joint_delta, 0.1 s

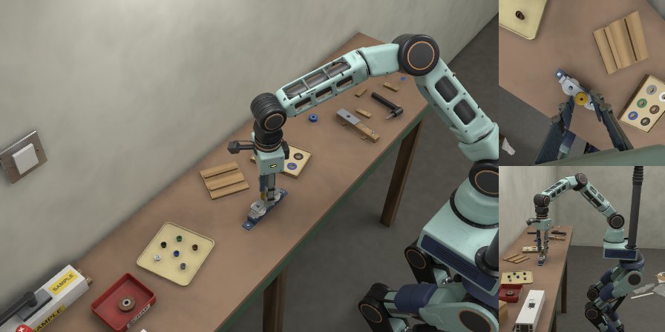R joints -10 43 51 81 -35 73 -173, 449 368 71, 0 -1 -100, 84 -54 1, 39. Torso joints 259. Base. Camera -170 1079 1186, 47 -49 -73, -72 -69 0

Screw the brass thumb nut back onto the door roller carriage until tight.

R517514535499475512499500 B500500500
